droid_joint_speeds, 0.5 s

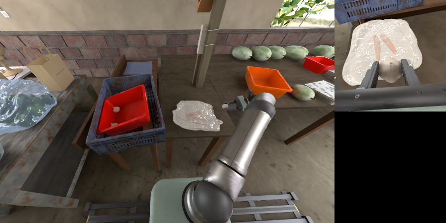R joints 41 66 -9 52 57 108 46, 567 -297 81, 16 89 -42, 98 -18 -1, 42. Torso joints 530. Base. Camera 12 146 652, 67 -3 -74, -4 -100 0

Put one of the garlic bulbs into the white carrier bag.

[0.12, 0.36, 0.17, -0.31, 0.00, 0.07, 0.02, 0.70, 0.001, 0.000, 0.000, 0.000]
